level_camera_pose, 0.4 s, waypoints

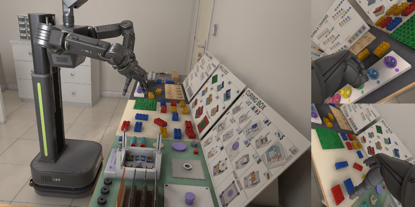R -68 349 1007, 0 100 0, 89 0 46, 81, tips 13 -10 103, 18 89 104, 3 90 105, -11 90 102, -24 88 86. L -62 449 1510, 2 100 0, -100 2 -2, 0, tips 15 -32 89, 16 -47 90, 6 -37 60, -8 -34 53, -18 -33 48. Base. Camera 515, 3 36 93, 100 -8 0
R483587502500600500589500546081t500500500i500500500m500500500r500500500l500500500 L485612627502600500400502498000t500500500i500500500m500500500r500500500l500500500 B500500500

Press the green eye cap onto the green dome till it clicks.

L485609640503600500400503499000t500502501i500498501m500500502r500500502l499500502
